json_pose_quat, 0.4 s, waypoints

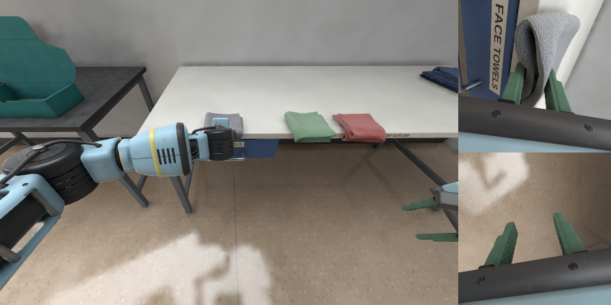R 371 -435 813, 26 1 -97, 97 1 26, 50. L 694 25 821, 87 1 -50, 50 0 87, 27. Base. Head 0 46. Camera 233 0 1182, 70 0 -72, 0 -100 0
{"right": {"position": [0.371, -0.435, 0.813], "rotation": [0.088, 0.697, 0.705, 0.097], "gripper": 0.050}, "left": {"position": [0.694, 0.025, 0.821], "rotation": [0.351, 0.610, 0.615, 0.355], "gripper": 0.027}, "base": [0.000, 0.000, 0.000], "head": [0.001, 0.798]}

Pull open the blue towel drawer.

{"right": {"rotation": [0.089, 0.697, 0.705, 0.098]}, "left": {"position": [0.690, 0.025, 0.817], "rotation": [0.347, 0.611, 0.618, 0.352], "gripper": 0.009}, "head": [0.001, 0.799]}
